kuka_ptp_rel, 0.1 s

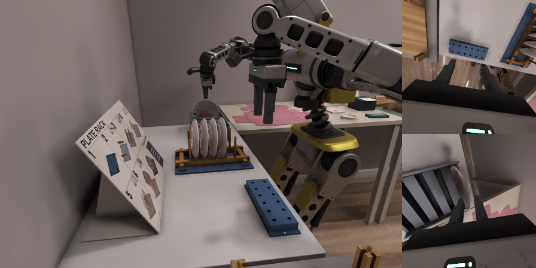R joints 129 64 -131 117 -95 99 51, 376 -387 197, -3 -45 -89, -7 -89 45, 23. L joints 98 70 -72 110 -79 112 38, 378 331 283, 0 0 -100, -8 -100 0, 61. Torso joints 402. Base. Camera 627 855 447, -16 -92 -35, -98 19 -3

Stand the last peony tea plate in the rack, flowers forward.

R: PTP_REL {A1 -2.15, A2 1.32, A3 0.72, A4 -0.13, A5 -1.73, A6 -0.48, A7 -0.49}
L: PTP_REL {A1 0.00, A2 -0.06, A3 -0.01, A4 0.02, A5 -0.01, A6 0.00, A7 0.07}
